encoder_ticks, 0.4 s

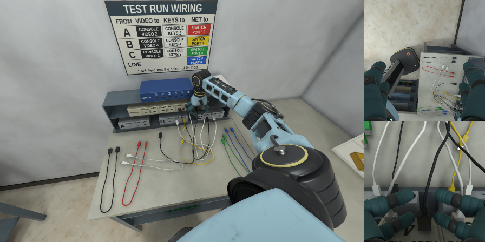R joints 46 58 -36 73 64 -94 -59, 514 -474 134, 3 -2 -100, 48 88 0, 25, tips 19 -21 109, 19 21 109, -19 21 109, -19 -21 109. L joints 148 17 -146 40 -33 115 -17, 501 276 574, 0 0 -100, 91 -43 0, 112, tips 19 66 131, 19 -66 131, -19 -66 131, -19 66 131. Torso joints 764. Base. Head -38 45. Camera 118 -51 647, 56 -44 -71, -62 -79 0
2568,2705,1634,2874,2773,976,1378,25,19,-21,109,19,21,109,-19,21,109,-19,-21,109,3730,2240,390,2506,1667,3356,1855,112,19,66,131,19,-66,131,-19,-66,131,-19,66,131,764,0,0,2048,1615,2559

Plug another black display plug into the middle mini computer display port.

2531,2760,1662,2991,2815,941,1444,30,19,-23,109,19,23,109,-19,23,109,-19,-23,109,3732,2240,390,2508,1667,3355,1855,112,19,66,131,19,-66,131,-19,-66,131,-19,66,131,764,0,0,2048,1616,2559
